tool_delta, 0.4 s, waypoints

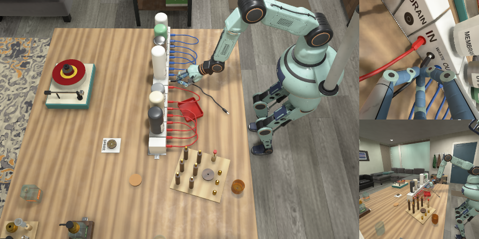R -8 1420 1066, -76 65 5, -27 -39 88, 0, tips 0 -6 145, 4 5 144, -7 8 146. Base. Camera 1469, 0 87 50, 100 0 0

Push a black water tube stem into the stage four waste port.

R508503508500500500500t500512493i494494495m515488487 B500500500
